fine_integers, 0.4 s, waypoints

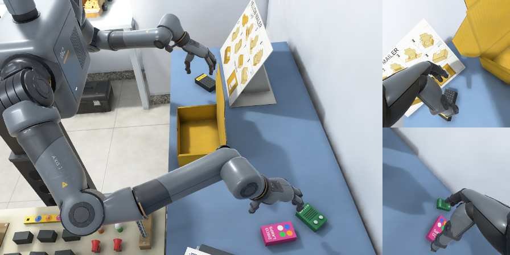R 643 -340 128, 0 1 -100, 98 21 1, 96, tips 17 -13 122, 29 103 125, 6 107 125, -18 107 121. L 486 285 132, 0 -1 -100, -99 11 0, 73, tips 17 -2 123, 28 -92 125, 6 -92 124, -17 -92 121. Base. Camera 458 -790 932, -2 69 -72, 100 -5 -8
64300,-34042,12775,-19694,-24409,-167,9600,1698,-1274,12186,2871,10265,12459,560,10691,12493,-1797,10677,12119,48555,28466,13202,20843,-23391,72,7338,1702,-205,12313,2769,-9188,12473,560,-9198,12419,-1664,-9208,12121,0,0,0

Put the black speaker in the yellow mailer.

66523,-35409,7555,-20900,-23494,-151,9600,1707,-1285,12183,2928,10622,12317,560,10659,12479,-1828,10621,12125,49813,30551,12759,24001,-20106,82,7380,1710,-170,12311,2804,-9148,12471,560,-9159,12421,-1701,-9166,12121,2,0,-2
